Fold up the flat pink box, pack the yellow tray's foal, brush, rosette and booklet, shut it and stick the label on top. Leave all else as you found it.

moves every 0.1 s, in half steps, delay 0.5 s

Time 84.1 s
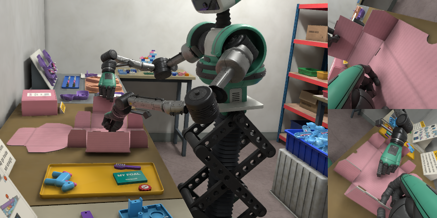C515 R446599638499600507514507401000t517533608i520546605m506544563r490541557l478541552e500566712 L451624592465594496515501401028t516483606i516424607m506457574r490459566l478461560e534566520

R501542484526500503500 Li499495503
R499524488516498501500
hold
R500504496500500500500
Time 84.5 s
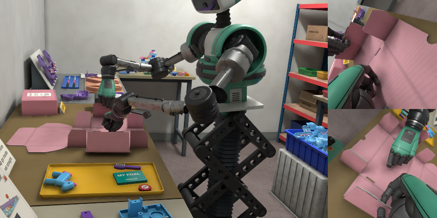C515 R446607638496595531513532406000t517533608i520546606m506545562r490541556l478542551e496565706 L451624592465594496515501401028t516483606i516424607m506457574r490459566l478461560e534566520

Rt502512490i504485486
hold
Rt501509494i502489491
R498504498t500502499i500497498
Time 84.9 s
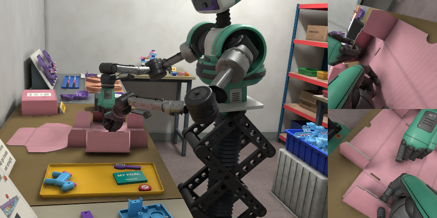C515 R447614636494587548512549413000t517532608i520547606m506545562r490543556l478542551e494565699 L451624592465594495515501401028t516482606i516424607m506457574r490459566l478461560e534566520

R498506500t500499500i500501500
R498506500496500498500t500498500 Lt505504501
R500504498494500498500t500497500i499502501
R500504498492500498500t500497500i499502501 Li499494503
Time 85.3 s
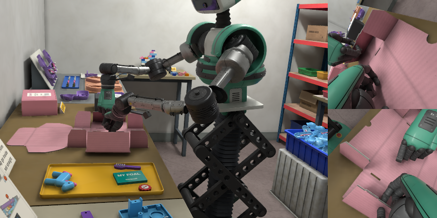C515 R447614636493587549512549414000t517533608i520547606m506545562r490543556l478542551e494565699 L451624592465594496515501401028t516482606i516424607m506457574r490459566l478461560e534566520

R500504496490498498500t501494499i499509501m500500502r500499502l500499501
R498504494484498497500t501489498i498515500m500499507r500497503l501497503
R498504494478500497500t501484498i498517500m500499505r500499505l501498505
R498506494472500495500t499484501i498518500m500498505r500499504l500499503
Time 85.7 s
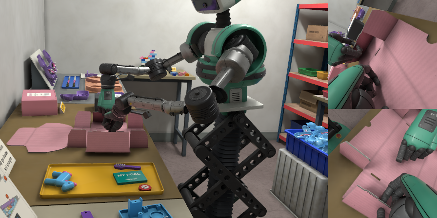C515 R447615636494588547512547413000t516531608i520548607m507545562r490543556l478542551e494566699 L451624592465594496515501401028t516482606i516424607m506457574r490459566l478461560e534566520

R498506494468500495500t499487501m500500506l500500502
R500508492468500495500i499506500r500500502l500500502
R500510490468500495500t499497500r500500502
R497514488466500496500t500501500r500500502l501500502 Lt504504501
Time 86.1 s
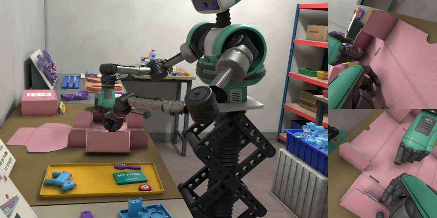C515 R447615635495592538514539409016t516521607i518560607m507544567r490541558l478539553e495567701 L451624592465594495515501401028t516482606i516424607m506457574r490459566l478461560e534566520

R497518488466500496500t500503500r500500502
R499522486470500495500t500504500r500500502l500500502
R499526482474500495500t501504500r500500502l500500502
R499526482478500495500t501504500
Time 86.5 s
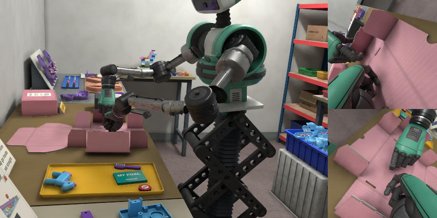C515 R448616633497599517514517403037t515506609i516574608m507543573r490541562l478539557e500569706 L451624592465594495515501401028t516483606i516424607m506457574r490459566l478461560e534566520

R499524484484500497500t501504500
R499518488492500498500t500503500
R500504492t500502500
R498466494e492486508
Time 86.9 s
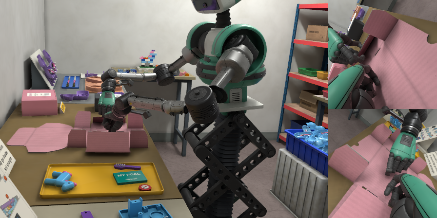C515 R448619629500600494514494401035t515509609i516574608m507544574r490541565l479539559e504573708 L451624592465594495515501401028t516482607i516424607m506457574r490459566l478461560e534566520

R494430496t500501501
R484410497t499500501 Li499494503
R470412495498500500500
R444432497496502506500
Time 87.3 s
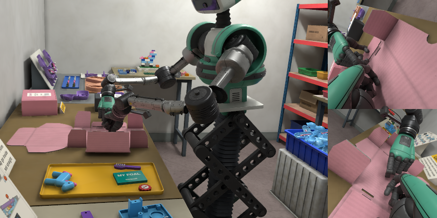C515 R448622627502599485514485402030t516513608i516574608m507544574r490541566l479539560e507577706 L451624592465594495515501401028t516482607i516424607m506457574r490459566l478461560e534566520

R420460500494502510500
R404488502493502514500 Lt504505501
R402510503493504516500t501501498
R416528500493504516500t501502497
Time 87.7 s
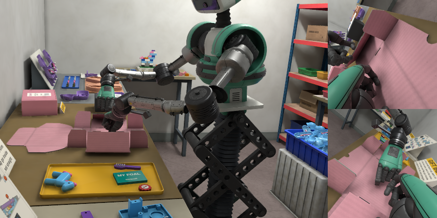C515 R447608626502599485514484402030t515514609i516574608m507544574r490541566l479539560e504573708 L451624592465594495515501401028t516482607i516424607m506457574r490459566l478461560e534566520

R438540493495502514500t501503498
R467552482t500504499
R491552470t500503500
R504526452
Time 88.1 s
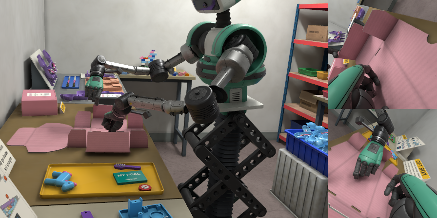C515 R433600626495598481514482403030t515514609i516574608m507544574r490541566l479539560e497568702 L451624592465594495515501401028t516482607i516424608m506457574r490459566l478461560e534566520

R507502436
R509502430
R507518432
R505536438t501500500
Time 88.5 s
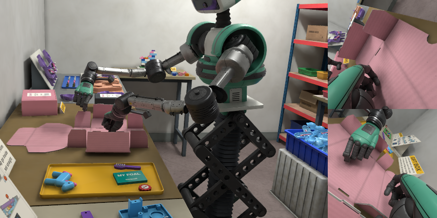C515 R419607624486596477515479403026t516517607i516574608m507544574r490541566l479539560e493567694 L451624592465594495515501401028t516483607i516424608m506457574r490459566l478461560e534566520

R504536450t501500499
R503500472
R504458494498502500500t501500499e497494520
R509438518494500500500t500501500
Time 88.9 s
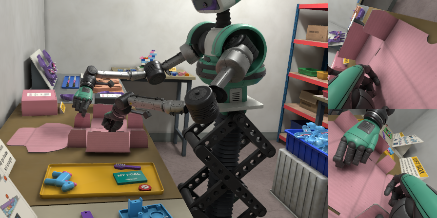C515 R421610612486596477515479403025t516519607i516574608m507544574r490541566l479539560e493568687 L451624592465594495515501401028t516483607i516423608m506457574r490459566l478461560e534566520

R516440535492500498500 Lt503505501
R518444543490500496500t499500501 Lt503505500
R516452539492500496500
R507474524
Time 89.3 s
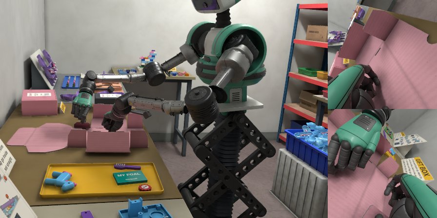C515 R423613602486596477515479403025t517519606i516574608m507544574r490541566l479539560e492569680 L451624592465594495515501401028t516482607i516423608m506457574r490459566l478461560e534566520

R500492508
hold
hold
hold
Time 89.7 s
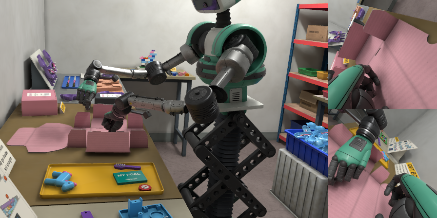C515 R426601608486595472514474404024t517520606i516574608m507544574r490541566l479539560e494569690 L451624592465594495515501401028t516483607i516423608m506457574r490459566l478461560e534566520

hold
R494504498
hold
R494504498
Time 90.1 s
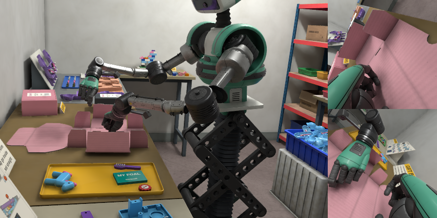C515 R427597611487595471514473405024t516519607i516574608m507544574r490541566l479539560e495569694 L451624592465594496515501401028t516483607i516424608m506457574r490459566l478461560e534566520

R496502498
hold
R498502498i500499500
R522502505496502500500t501504500i501495500 Li499494502
R565502513488504499500
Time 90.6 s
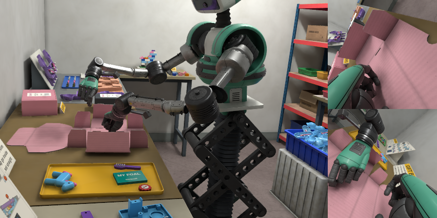C515 R427598611487595471514473405024t516519607i516574608m507544574r490541566l479539560e495569693 L451624592465594496515501401028t516483607i516424608m506457574r490459566l478461560e534566520

R595504522484506497500t500504500i500495500
R603502523484508497500t500503499i500495500
R603502521484508497500e582526580 Lt504505500
R603504521482506497500t500502500
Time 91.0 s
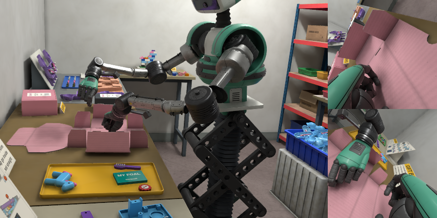C515 R427598610487595471514472405024t516519607i516574608m507544574r490541566l479539560e494569693 L451624592465594496515501401028t516483607i516424608m506457574r490459566l478461560e534566520

R603504521482506497500t500503500
R601502521484508497500t500501500
R603504521484506495500t500501499i500497499l500500499
R603504519484506495500t500501500i500500501l501500500
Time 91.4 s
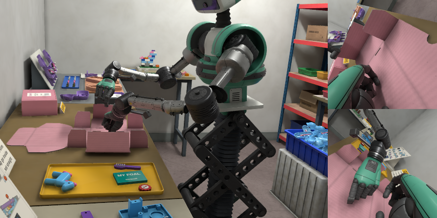C515 R447597614486591461509462408015t517525606i517567608m507544574r490541566l479539560e508577707 L451624592465594495515501401028t516483606i516423607m506457574r490459566l478461560e534566520

R593516518484506497500i500499500
R579536516486506497500i500501500
R553564512
R522590505i500501500 Li499495503
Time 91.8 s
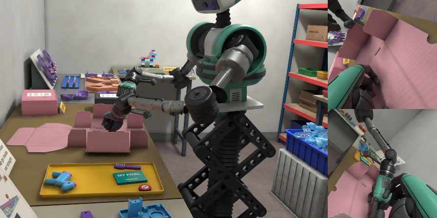C515 R469597619484586451503451413012t517527606i517565608m507544574r490541566l479539560e526579722 L451624592465594495515501401028t516483606i516423607m506457574r490459566l478461560e534566520

R498578498
R486540497 L502532494
R482510497500500500500 L502534494498502498500
R480502499 L502538492
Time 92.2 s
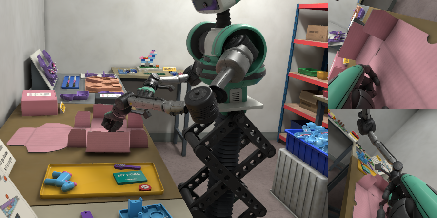C515 R488602622484580443498442419011t517528606i518565608m507544574r490541566l479539560e546575732 L451624592465594495515501401028t516483606i516423607m506457574r490459566l478461560e534566520

R474494497
R466486496r500499501 L502538494500502496500
R456474494 L502538494
R446462495
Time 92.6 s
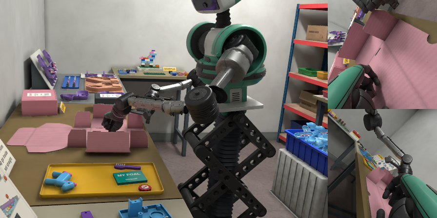C515 R488614622484580442498441419011t517528606i518565608m507544574r490541566l479539560e552579729 L451624592465594496515501401028t516483606i516423607m506457574r490459566l478461560e534566520

R436458497500500498500r499500501
R428464497
R420476496 Li500497503
R416490494t497501500 Lt501499500i500502500m500500499
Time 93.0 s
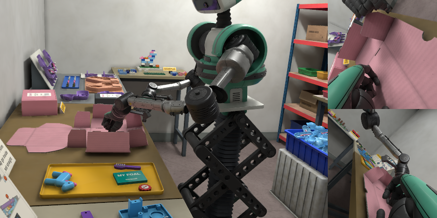C515 R484611622483580442498441419011t517528606i518565608m507544574r490540565l479539560e549580728 L451624592465594496514501401028t517483606i516423608m506457574r490459566l478461560e534566521

R418506492 Lt501495499i501506499m500500497r500500497l501499498
R420524492t496500501 Lt501494499i501507499
R438528493t495499501 Lm500500497r500500497l501499497
R464522496t494496503 Lt503499501i500503501m500500497r500500497
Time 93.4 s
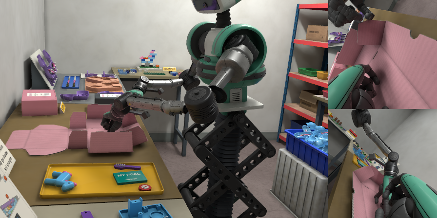C515 R472604621484580442498441419012t520528606i518565608m507544574r490540566l479539560e540581725 L450624592465594496514501401030t516483606i516420608m506457574r490459566l478461560e534566521

R482502497506500506500t493492504 Lt504500501i500501502m500500497l500500498
R486470495515500515500t492490504 Lt504501501m500500497r500500497l500500498
R474456493521500523500t493490504 Li500500502r500499499
R458462494523498525500 Lt504502501m500500501r500499500
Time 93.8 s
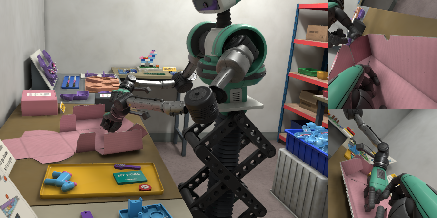C515 R457604620484580442498441419006t521534604i518565608m507544574r490540566l479539560e529583718 L450624592465594497514502401024t513479605i516424605m506456572r490459563l479460558e534566521

R444480497523498525500t498498501 L506534496i500499502m500500502r500500502l500500501
R436492499523500525500t503502499 Lm500500503r500501502l500500502
R430500499525502525500t504504498 Lt504503501r500501503l500500502
R428504499525502525500 Lm500500502l500500502
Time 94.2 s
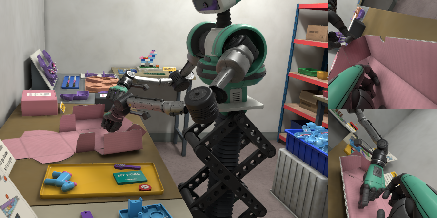C515 R454600620478583449501448415012t515527607i518565608m507544574r490540566l479539560e525582718 L450624592465594496514501401024t512479605i517425605m506456568r490459560l479460555e534566521

R426508499525500525500t502502499 Lm500500502r500500502
R426510499525500523500 L506534496498500498500
R426512499525500523500 Ll501501501
R426516499525502525500 Lm500500501
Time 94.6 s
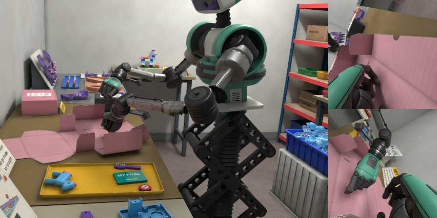C515 R442596620463585464509465407014t515525608i518565608m507544574r490540566l479539560e516578716 L450624592465594496514501401024t512479605i517425605m506456570r490459562l478460556e534566521

R438536499521502521500 Lr500500501
R456564498515500515500
R476568499508500508500
R490552500
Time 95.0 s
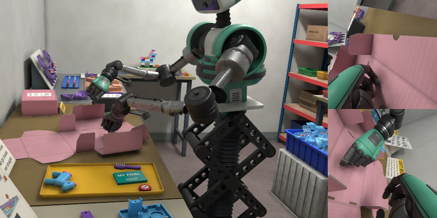C515 R429597620450583478513482403011t517528606i518565608m507544574r490540566l479539560e507575710 L450624592465594496514501401024t512480605i517425605m506457572r490460564l478460558e534566521

R498534500500500500500
hold
hold
hold
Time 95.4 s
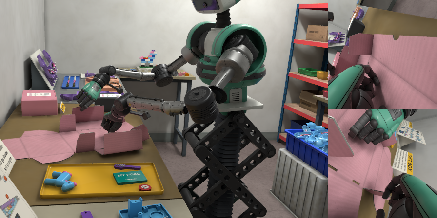C515 R415606621437577491515500401012t517528606i518565608m507544574r490540566l479539560e502573703 L450624592465593496514501401024t512480605i517425605m506457573r490460565l479461558e534566521

R498496498t500499500i500501500 L506528496e500500500
R501464488 L506494496t505497501i500502502
R501432478500498500500 L506456496t505491499i501507500m500500498r500500498l500499498
R488436467500486500500 L500418500t503485497i502513497m500500497r500500497l500500497
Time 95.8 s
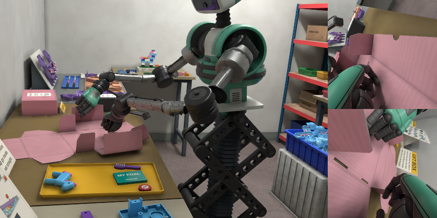C515 R415611621436577491514500401012t517528606i518565608m507544574r490540566l479539560e503575702 L450624592465593496514501401024t512480605i517425605m506457573r490460565l479461558e534566521

R474464457500474500500 L500404510500498500500t502485495i502514495m500500497l501500497
R464490456500468500500 L503420532500492500500t500506502i499498503m500500503r500500503l500500503
R473500471500478500500 L501456530500490502500t500510503i499496504
L501486516t500503502i500501502m500500501r500500501l500500501
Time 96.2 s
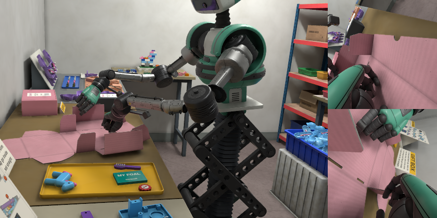C515 R415606619437577491514500401013t517527606i518566608m507544574r490540566l479539560e503575702 L451623592467594495514500401022t516479606i517426606m506457573r490460565l479461558e534565520

Lt500501501i500499501m500500501r500500501l500500501
R502500500 Lt500501501
Lt500502501
R500500500 L500500500
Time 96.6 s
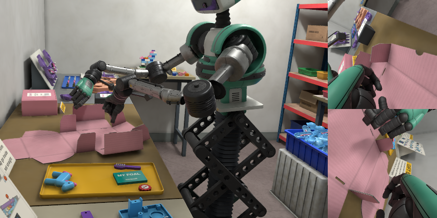C515 R411600612439577481529500404013t517527606i518566608m507544574r490540566l479539560e495569695 L451607594466594495516500401004t518466603i518438604m506457571r490460563l479461556e532560518

R496500494500496500500 L500492510500498500500
R489500486500490500500 L501482524498494500500
R477504475500480500500 L504478550498486502500
R464506464500472500500 L507478574498478504500
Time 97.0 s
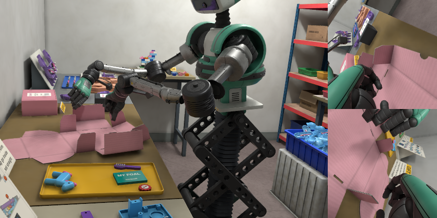C515 R409600610439577479533500406013t517527606i518566608m507544574r490540566l479539560e494568692 L451605596465594494519500402014t517474606i518433607m506457574r490460566l479461559e531560518

R473506469500476500500 L508480592498474504500
R489502484500488500500 L506484596498472504500
L509486598498472506500
L509486598498474506500
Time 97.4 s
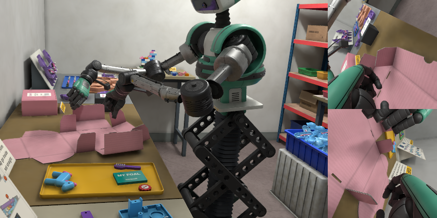C515 R408600608440577476538500407013t517527606i518566608m507544574r490540566l479539560e493567690 L451602600465593492522500402014t517474607i517433607m506457574r490460566l479461560e530560519

L505488570498480504500
L503494530
L500498504
hold
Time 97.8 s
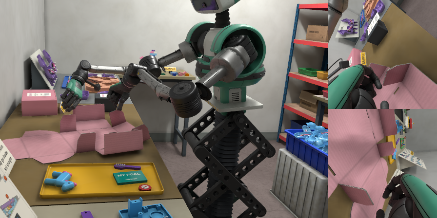C515 R403601603444577468550500413013t517527606i518566608m507544574r490540566l479539560e487561678 L453599615465593485537499407014t517474607i517433607m506457574r490460566l479461560e522564530

hold
hold
hold
R502498502 L500502500
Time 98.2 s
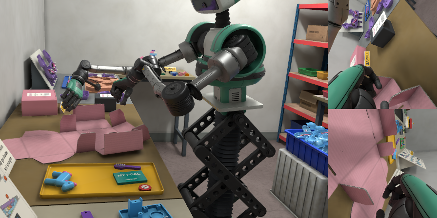C515 R403601603444577468550500413013t517527606i518566608m507544574r490540566l479539560e488561678 L454597630465591479550500413014t517474607i517433607m506457574r490460566l479461560e517567543

R504496502
hold
hold
hold
